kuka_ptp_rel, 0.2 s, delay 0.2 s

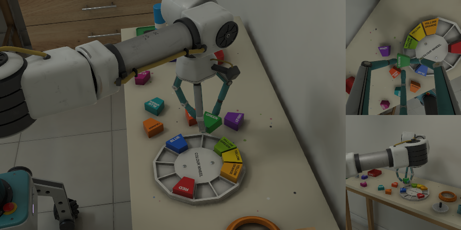R joints 113 56 -106 82 -79 77 11, 653 -299 845, 11 11 -99, -96 -22 -14, 37, tips 0 -27 199, 23 14 199, -19 11 198. Torso joints 220. Camera 458 -1030 1513, 13 75 -65, 97 -22 -6

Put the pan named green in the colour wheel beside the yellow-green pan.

PTP_REL {A1 -0.58, A2 0.02, A3 -0.08, A4 -0.15, A5 -0.15, A6 -0.58, A7 -0.22}
GRIP(22.7)
